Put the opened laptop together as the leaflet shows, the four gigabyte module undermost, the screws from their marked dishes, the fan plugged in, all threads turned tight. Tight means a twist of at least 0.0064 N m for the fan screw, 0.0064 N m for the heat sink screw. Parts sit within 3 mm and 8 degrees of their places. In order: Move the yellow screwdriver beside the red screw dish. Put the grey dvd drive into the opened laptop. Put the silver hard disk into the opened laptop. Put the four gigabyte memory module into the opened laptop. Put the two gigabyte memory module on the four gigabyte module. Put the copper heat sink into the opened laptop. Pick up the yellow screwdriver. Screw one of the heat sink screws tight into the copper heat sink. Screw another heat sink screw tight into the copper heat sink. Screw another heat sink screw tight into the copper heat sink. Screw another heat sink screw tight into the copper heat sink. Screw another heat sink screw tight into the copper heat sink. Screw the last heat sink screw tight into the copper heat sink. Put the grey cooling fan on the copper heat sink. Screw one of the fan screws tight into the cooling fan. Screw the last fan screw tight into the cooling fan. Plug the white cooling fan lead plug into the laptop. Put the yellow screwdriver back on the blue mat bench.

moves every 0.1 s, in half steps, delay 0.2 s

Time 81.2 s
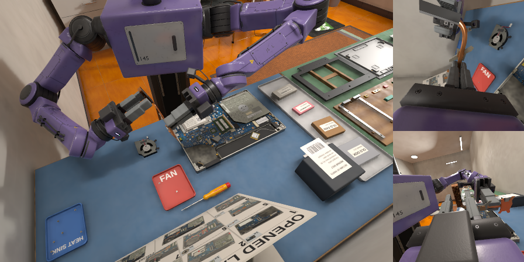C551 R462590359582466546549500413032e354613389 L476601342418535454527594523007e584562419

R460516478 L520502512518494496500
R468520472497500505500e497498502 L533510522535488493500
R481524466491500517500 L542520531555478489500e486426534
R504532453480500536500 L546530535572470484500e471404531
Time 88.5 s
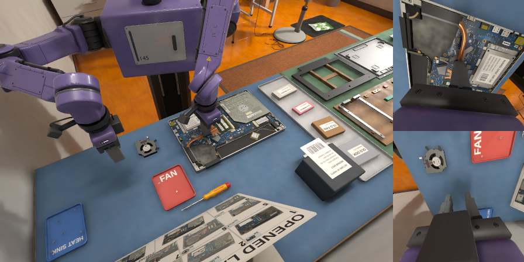C551 R440614328500600500549500413032e369568371 L503637362500600500446500584000e522518413

hold
L503500500500500500500
L503484500
L504472502
L503458500497500500500
L500452490
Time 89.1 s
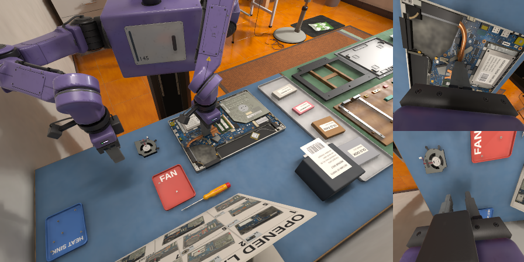C551 R440615328500600500549500413032e369568371 L503637362500600500446500584000e522518413

L499452470499502498511
L498456433500502500500
L498462397501504502510e510526454
L497472367501506502500e507546425
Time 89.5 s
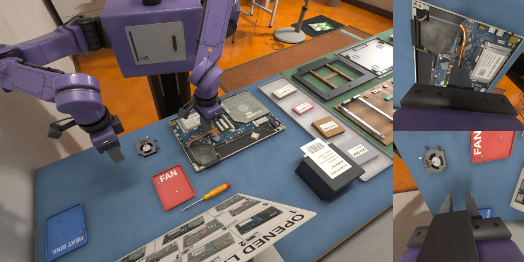C551 R440614328500600500549500413032e369568371 L503631361500600499446501584011e523516417

L498480346500508500509e504562408
L497492334500508500500e495580397
L496500330500508500504e489596392
L497512334500508500500e484612393
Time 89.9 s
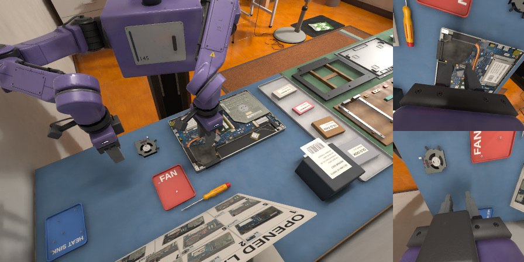C551 R440614328500600500549500413032e369568371 L503625344500600500449500586030e524521409

L497520344500508500500e480622401
L498532374e481618418
L497540408
L498546446497502500500
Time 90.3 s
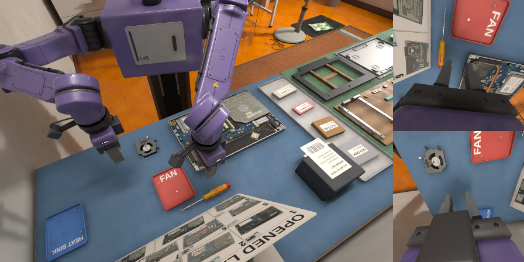C551 R440614328500600500549500413032e369568371 L502626318500600501453499588034e522537392

L499542473
L500530490
L500518497
hold
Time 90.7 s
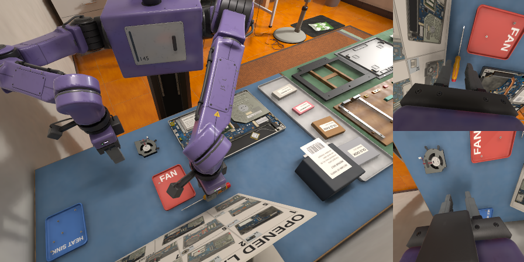C551 R440615328500600500549500413032e369568371 L502632307500600501454499589034e520550384

hold
hold
hold
L500516500
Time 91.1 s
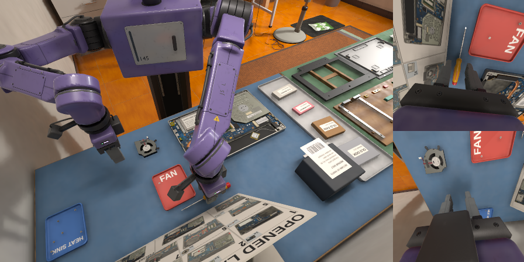C551 R440614328500600500549500413032e369568371 L502634306500600500454500589034e520551384

L500530500500498500500
L500542500
L500540500
L500528500
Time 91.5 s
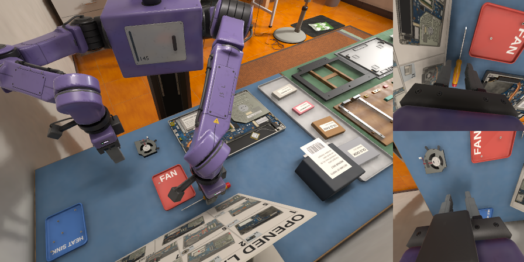C551 R440614328500600500549500413032e369568371 L502637306500600500454500589034e519552383

hold
hold
hold
hold
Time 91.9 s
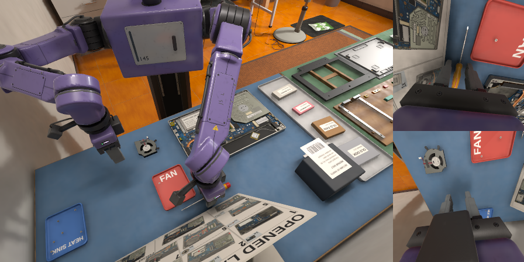C551 R440614328500600500549500413032e369568371 L502641306500600500453500588034e519555382

L500500500500500500466
hold
hold
hold
R501496502 L500488500
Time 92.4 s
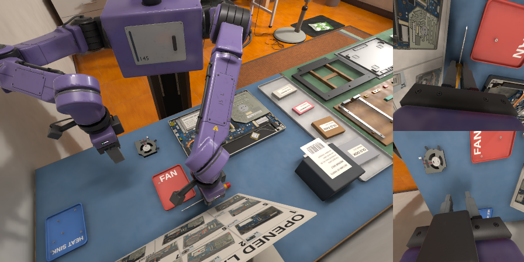C551 R440614328500600500549500413032e369568371 L502641306500600500453500588015e519555382

R504492502 L498470501
R508484504 L498452507502514506500
R512478506 L497440515504538515500
R519472508 L494438525506564523500
R526468510500502500500 L495444532505582532500
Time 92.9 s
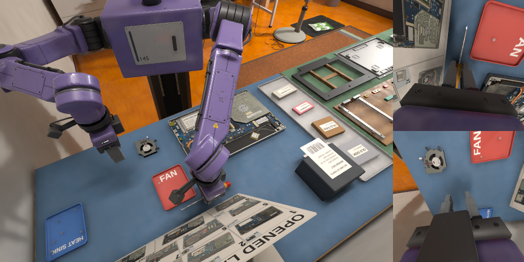C551 R441614328500600500549500413032e369567371 L502638306500600500454500589015e519553383

R531462511 L493450536503592539500
R537458514500504500500 L493458539499596541500e585500512
R544456517 L493460539495598545500
R548452518500504500500e539472495 L494462541489598547500
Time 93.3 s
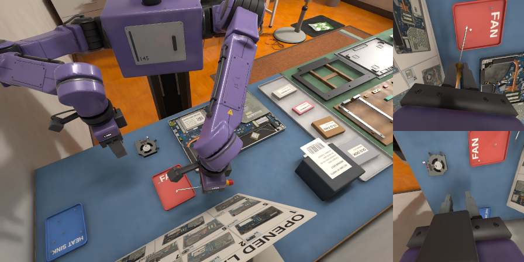C551 R444609329500600500548500412032e372564371 L501629310486599505490494599015e528549385

R553452519 L493464539484596548500
R556450522500504500500 L494464541480594552500
R556452522 L493464539475592553500
R556452522500504500500 L494466541472588555500
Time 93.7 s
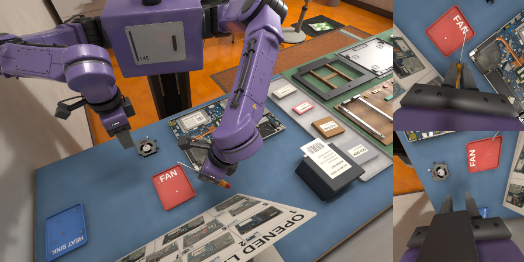C551 R451602332500600500547500412032e377559370 L500624316468594513542502591015e541550387

R556454522500504500500 L494466538468586556500
R557454521500504500500 L494466538463584557500
R559454523e552470505 L494466538459580558500
R559454523500504500500e555472505 L494466538454576562500
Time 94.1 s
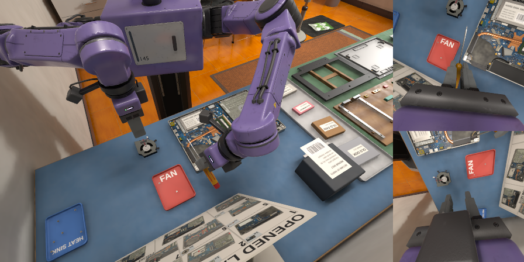C551 R459595335500600500545500411032e385554370 L499618322450584520574529560015e551554390

R560454524500504500500e556474507 L495466539450574562500
R559456523 L495466539448570564500
R559456523500504500500 L495466539444566565500e549554520
R559458523500504500500 L497466538442562566500
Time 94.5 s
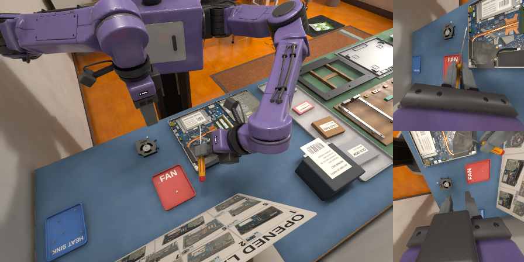C551 R468588338500600500543501410032e393549371 L498613328435571527576563517015e560560392

R560458524499504498500 L497466538439558568500
R561458523499504498500 L498466537436554568500
R563460525499504498500 L497466538433550570500
R561462523500504500500 L497466538432544572500
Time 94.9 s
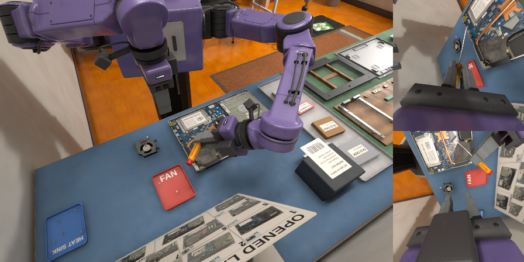C551 R477581342500600500541501409032e402545373 L497608334423555532548583472015e567568395

R559466523500504500500 L498466537429540571500
R555470521500504500500 L498466537427534573500
R550474519e556494519 L498466537427530573500
R545480518e549498517 L498466537426524574500e523554525
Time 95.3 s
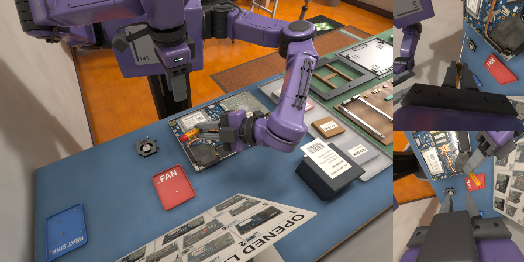C551 R487575345500600500539500408032e412541377 L497603340414537536506576436015e572575399

R540488515500502500500e542502515 L499468534427520573500e520554525
R533496512e534502514 L500470533429514568500
R526502510500502500500e525504509 L502474529439510561500
R517506509 L500478523452506548500
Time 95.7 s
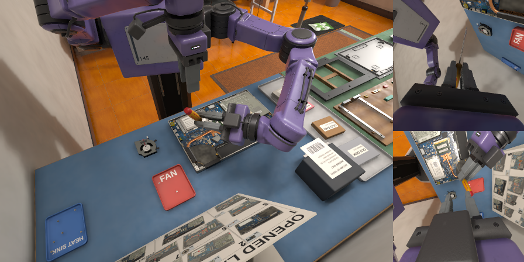C551 R494572348500600500538500408032e421540380 L497598345409517539471541414015e576583403

R509506505 L500486516466502534500
hold
hold
L501498502
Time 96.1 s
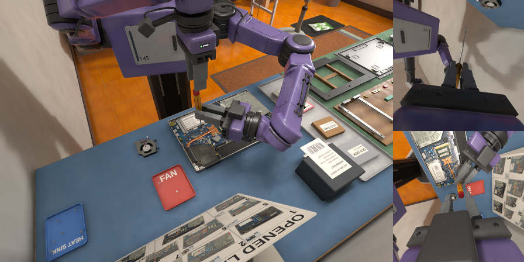C551 R498572349500600500537500407032e424541381 L497594349408502540460505408015e578589405

hold
R500500500
hold
R500508500
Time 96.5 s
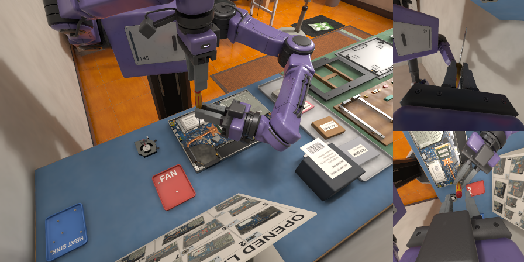C551 R498572349500600500537500407032e424541381 L497594350408500540460500408015e578589406

R500522500
R500540500502502499500
R500556500
R500564500
R497562500500500500500e481526476
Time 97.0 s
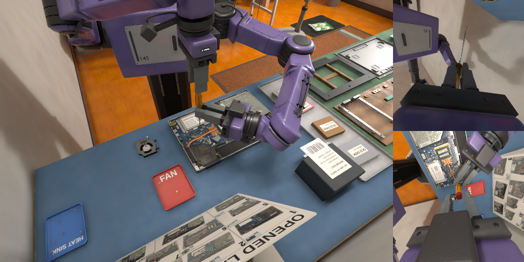C551 R498575349500600500537500407032e423541380 L497594350408500540460500408015e578589406

R498554501
R498544501
R500532500
R500520500
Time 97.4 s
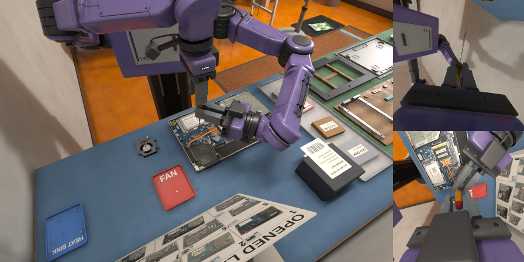C551 R498584349500600501537501407032e420545377 L497594350408500540460500408015e578589406

hold
hold
hold
hold
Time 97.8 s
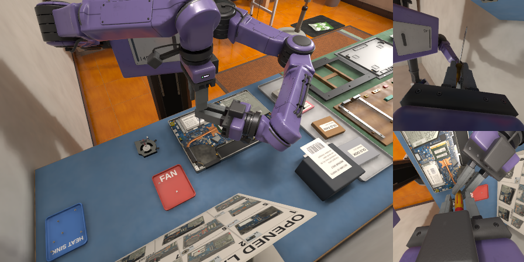C551 R498588349500600501537501407032e420547375 L497594350408500540460500408015e578589406

R500500500500500500468
hold
hold
hold
L500500500500500500519
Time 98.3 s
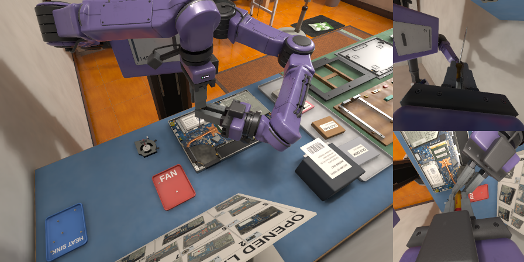C551 R498589349500600501537501407016e419547375 L497594350408500540460500408015e578589406

hold
hold
hold
L508500497
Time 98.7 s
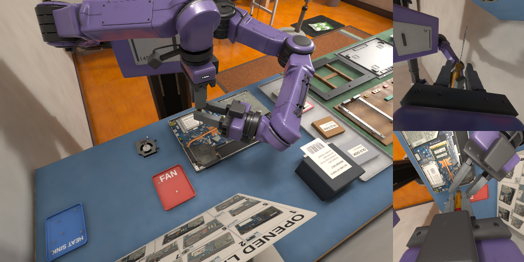C551 R498589349500600501537501407016e420547375 L497594350408500540460500408034e578589406

L523500490
L536500484
L542500482
L547502486499500496500
L552506495500500487500
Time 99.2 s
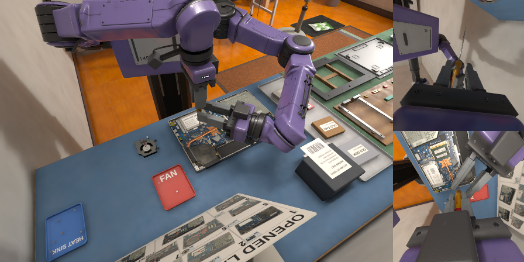C551 R498589349500600501537501407016e420547375 L500594348408500540460500408034e578589406

L569514510502500470500
L590524531506498449500
L614534551509492427500
L630542568509486409500
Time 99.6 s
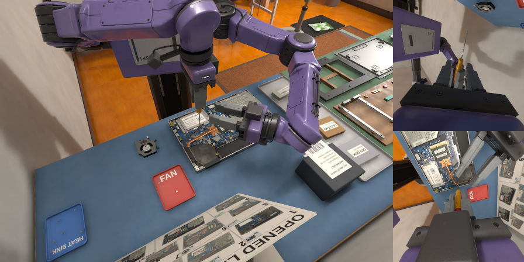C551 R498589349500600501537501407016e420547375 L509595348408507539461504408034e579588407

L639546579509480399500
L641548585507476395500
L641548585504470395500
L641546585501464398500
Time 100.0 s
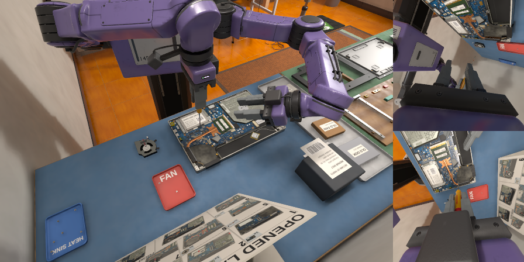C551 R498589349500600501537501407016e420547375 L528601357418546534474524406034e587580419

L641544585496458398500
L641540588492454399500
L636536586486452404500
L629532579482454410500
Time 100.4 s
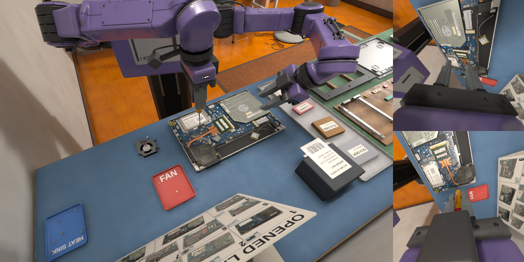C551 R498589349500600501537501407016e420547375 L550609370448583521508529405034e592576438

L609526567482458425500e496528608
L585518553484468441500e493522585
L557512537489478460500e491512560
L532506521493488478500
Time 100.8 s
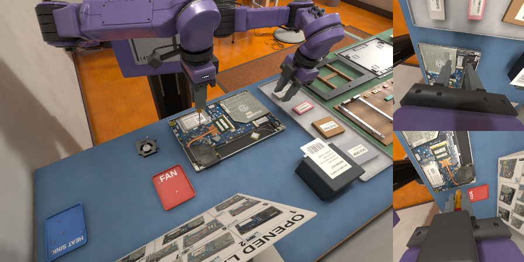C551 R498588349500600501537501407016e420547375 L569614382486599505540510409034e593581457

hold
L505500503499498496500
hold
L500500500
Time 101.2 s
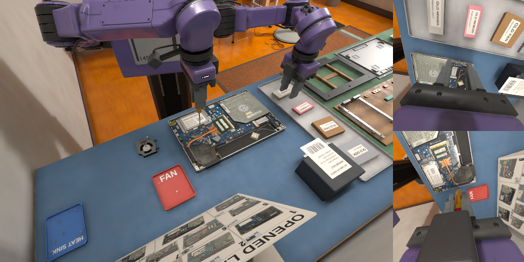C551 R498589349500600501537501407016e420547375 L574615386499600500547500412034e592582464

hold
B500500505
B500500519
B500500539
R502498503 L502500503 B500500554
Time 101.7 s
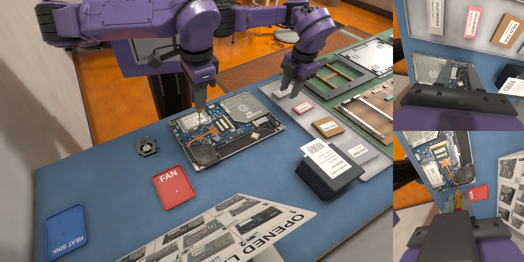C551 R498589349500600501537501407016e420547375 L575615386500600500548500412034e592582465

L504500505 B500500559
R502498503 B500500553
B500500538
B500500518
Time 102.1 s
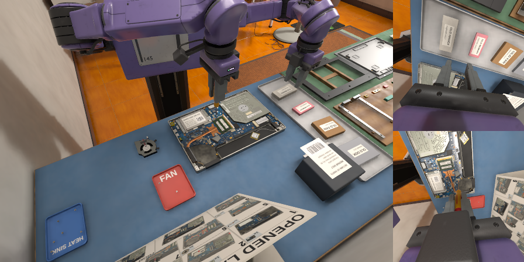C551 R513588356500600501549501413016e431547371 L584615402500600500559501419034e590582482

hold
R495500497 L496500495
hold
R498500501
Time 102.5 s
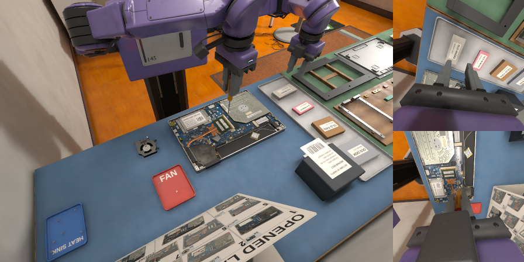C551 R520588360500600501555501416016e438546369 L587615412500600500564500424034e588582492

R500500500
hold
hold
hold
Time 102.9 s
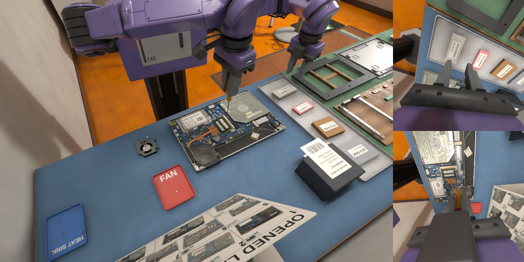C551 R520588360500600501555501416016e437546369 L587615411500600500564500423034e589582491

hold
R485492491500508500500
R468484482497518500500
R439480464497534500500
R410482451494546499500e413472480
R381490433494562499500e386472475
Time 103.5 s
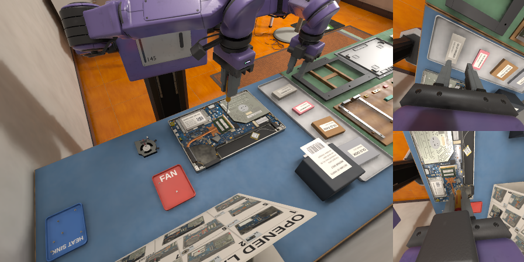C551 R518588359500600500552500415016e436546369 L587615411500600500564500423034e589582491

R361498421493572498500e367474477
R348506414493580498500e358478485
R343510410492584496500e357484493
R340514410492586496500e362492502
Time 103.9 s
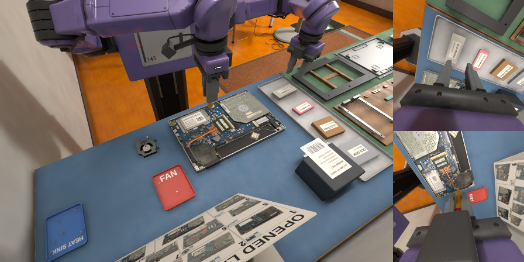C551 R503586350500600497526497404016e421541365 L587615411500600500564500423034e589582491

R340516410492586496500e367498508
R340520410491586495500e372506515
R341522409492586493500e380512518
R341524409491586492500e386518524
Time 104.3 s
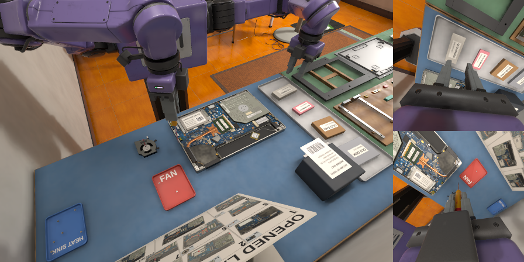C551 R479588336501600493482493402016e399539365 L587615411500600500564500423034e589582491

R341524409493584491500e395524525
R343528410493584491500e401530527
R343528410491584489500e410534528
R343532410491584489500e419538526
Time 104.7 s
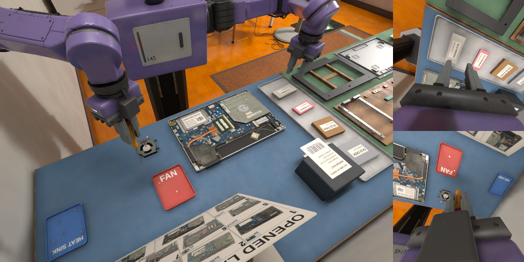C551 R455591322501599488440491420016e380542368 L587615411500600500564500423034e589582491

R344532409490582487500e427538524
R348536411490580487500e438540521
R356538415492576486500e448538518
R375540425493566488500e460538511
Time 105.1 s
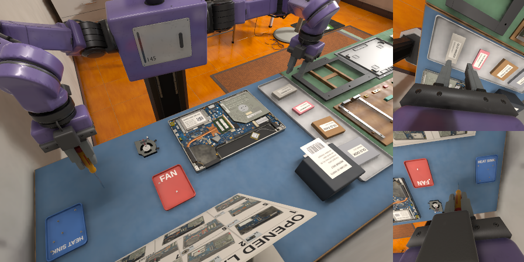C551 R431596309501599484411493454016e367547372 L587615411500600500564500423034e589582491

R398538438494554489500
R431538455495536494500
R459536471498522497500
R482526484
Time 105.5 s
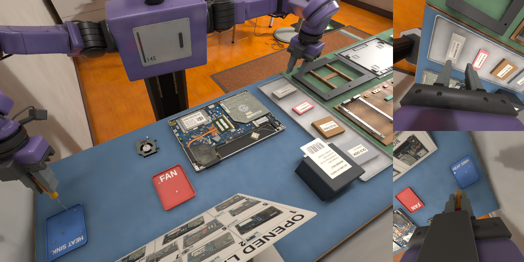C551 R411602296501598480401499490016e360553374 L587615411500600500564500423034e589582491

hold
hold
hold
hold
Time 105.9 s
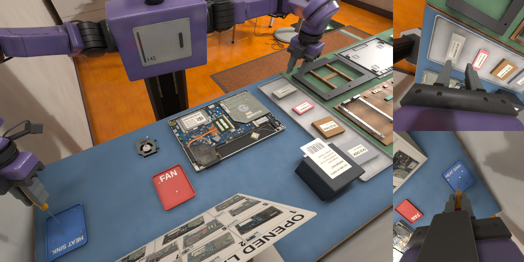C551 R406606293500598479400500499016e359555374 L587615411500600500564500423034e589582491

R495512494
R493524488
R489538483
R491542482
R493538485
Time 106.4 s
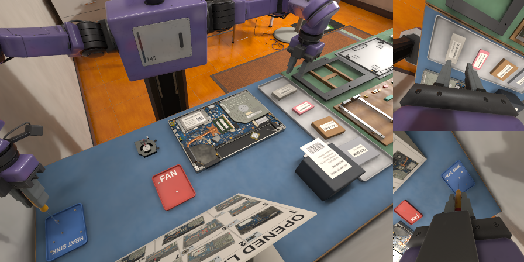C551 R405608292500598479400500499016e359556374 L587615411500600500564500423034e589582491

R496530488
hold
R502506499
R505484506498492501500
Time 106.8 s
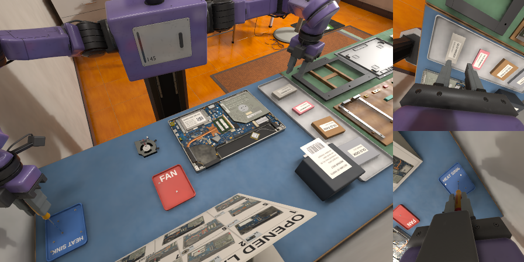C551 R404614289500598479400500499016e360557372 L587615411500600500564500423034e589582491

R514466514501480504500
R531456526500454510500
R554458539504424518500e506490501
R576464552505392522500e511494494
